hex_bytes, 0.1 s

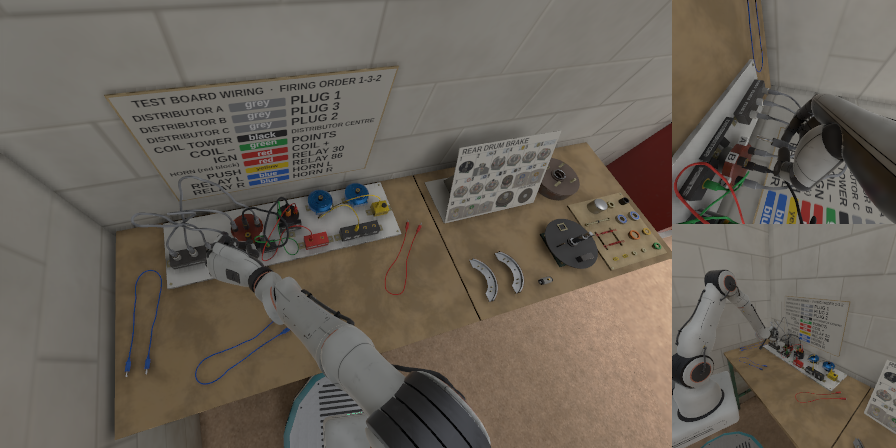R -200 826 331, -12 52 85, -99 -6 -11, 0, tips 23 52 153, 27 80 157, 9 65 89, -14 61 80, -31 60 72. Base. Camera 989, 10 89 44, 99 -11 0

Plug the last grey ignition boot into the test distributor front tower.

7987CE885898718839FFF800800800800800800800800800800800800800800800800800800
